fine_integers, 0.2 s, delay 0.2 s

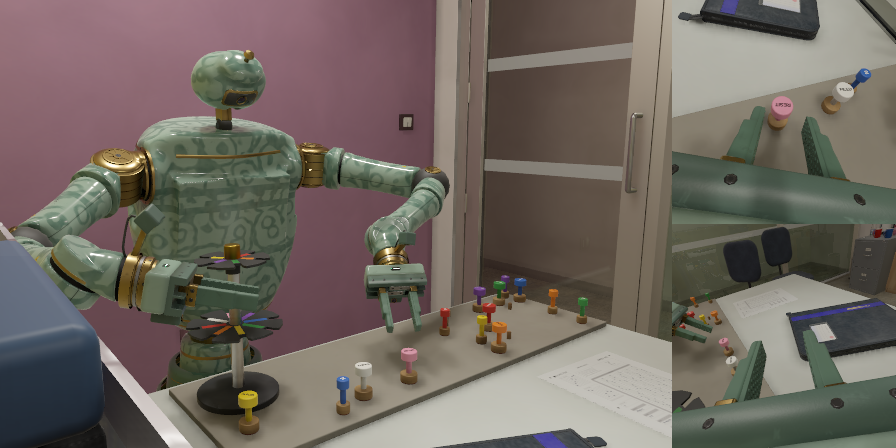R 703 -248 240, 48 85 -20, 88 -47 9, 40. L 616 99 101, 70 -40 -59, -50 -86 0, 39. Base. Camera 1327 -560 458, -80 58 -18, 59 81 -1
70261,-24830,23998,-17319,-11263,-14888,3962,61598,9874,10131,25203,-6797,12781,3919,0,0,0

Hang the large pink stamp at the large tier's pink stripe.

68401,-27166,17672,-19132,-13210,-11873,3962,61536,9844,10105,25201,-6798,12782,3919,-3,16,1
